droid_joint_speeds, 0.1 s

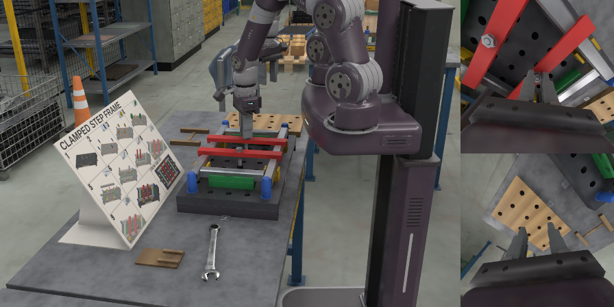R joints 48 -3 27 125 0 31 0, 233 -384 180, 0 0 -100, 75 67 0, 42. L joints -45 20 33 98 0 29 -116, 316 -71 102, 0 0 -100, 32 -95 0, 16. Torso joints 728. Base. Camera 316 1304 643, 3 -91 -40, -100 -2 -3

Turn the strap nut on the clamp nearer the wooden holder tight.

[0.00, 0.00, 0.00, 0.00, 0.00, 0.00, 0.00, 0.56, 0.00, 0.00, 0.00, 0.00, 0.00, 0.00, -2.02, 0.91, 0.000, 0.000, 0.000, 0.00]
